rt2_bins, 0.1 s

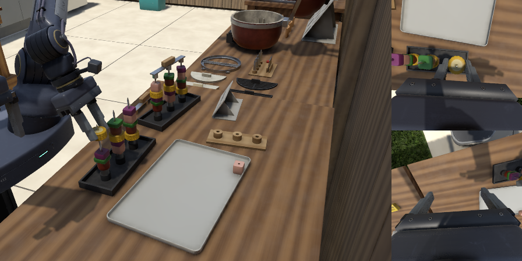R 421 -201 252, 0 0 -100, 0 100 0, 110. L 443 40 156, 41 6 -91, 14 -99 0, 38. Base. Camera 1011 -494 627, -41 74 -54, 88 48 0

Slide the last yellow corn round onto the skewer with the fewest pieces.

0 128 128 128 128 128 128 0 127 128 118 128 128 128 172 128 128 128
